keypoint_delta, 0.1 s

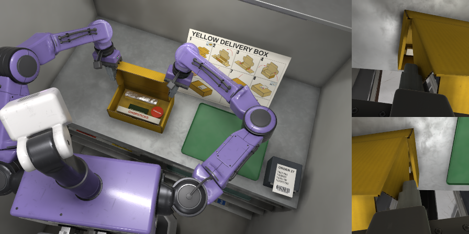R 15 1001 573, -23 96 -16, 94 17 -29, 0. L -223 1002 648, 10 96 -25, 94 -17 -30, 0. Base. Camera 1186, 3 91 42, 100 -3 0

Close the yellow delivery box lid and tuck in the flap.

R504529525491488466491488466 L503528525493489466485491468
